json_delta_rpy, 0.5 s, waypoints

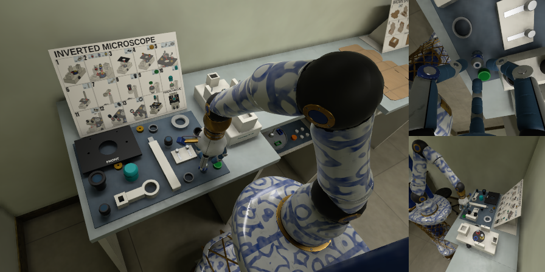R 356 153 75, 0 0 -100, 67 -74 0, 33, tips 0 -25 147, 22 13 147, -21 13 146. Base. Camera 14 436 754, 50 -37 -78, -44 -89 14

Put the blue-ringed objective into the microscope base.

{"arm": {"position": {"x": 1.9, "y": 0.9, "z": -28.7}, "rotation": {"roll": 0.3, "pitch": -0.1, "yaw": -0.3}, "grip": 0.23, "thumb": {"thumb_x": 0.0, "thumb_y": 0.3, "thumb_z": 0.2}, "index": {"index_x": -0.1, "index_y": -0.2, "index_z": 0.0}, "middle": {"middle_x": 0.1, "middle_y": 0.1, "middle_z": 0.1}}, "base": {"forward": -0.2, "left": -0.1, "turn_left": 0.0}}
